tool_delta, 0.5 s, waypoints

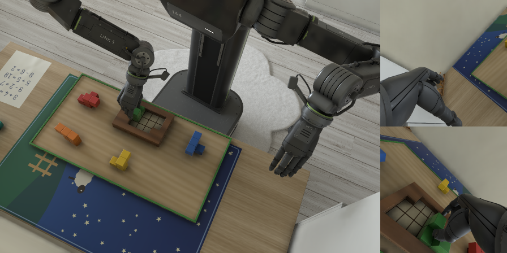R -114 933 509, -1 100 2, -41 1 -91, 20, tips 12 16 105, 12 62 106, 5 36 62, -9 34 54, -18 34 48. L 269 695 282, 0 100 0, 53 0 85, 81, tips 13 10 103, 18 -89 104, 3 -90 105, -11 -90 102, -24 -88 86. Base. Camera 1006, 6 90 44, 100 -7 0

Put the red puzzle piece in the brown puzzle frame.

R488501482500500500504t500497500i500503500m500500500r500500501l500500500 L500500500500500500500 B500500500
